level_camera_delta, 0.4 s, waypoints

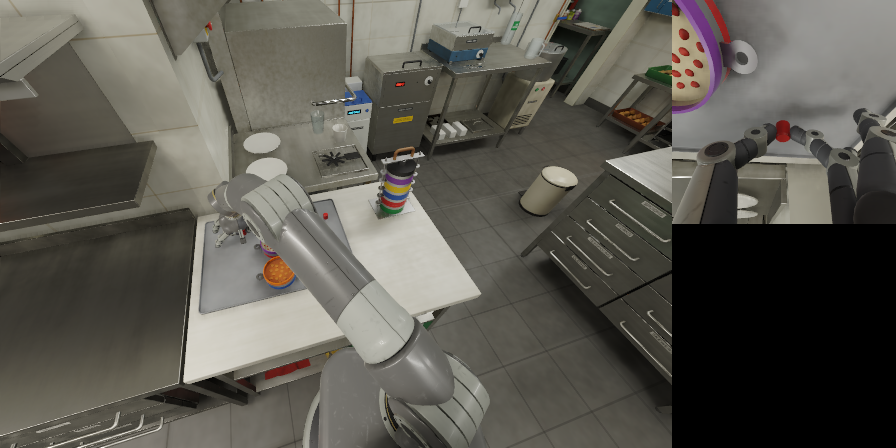R -370 792 624, -17 94 30, -93 -5 -37, 15, tips 0 -21 175, 30 99 175, 0 17 177, -30 97 175. Base. Camera 1689, 0 77 64, 100 0 0

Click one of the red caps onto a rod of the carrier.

R533422509500506500485t500516494i500497501m500477490r500498501 B500500500
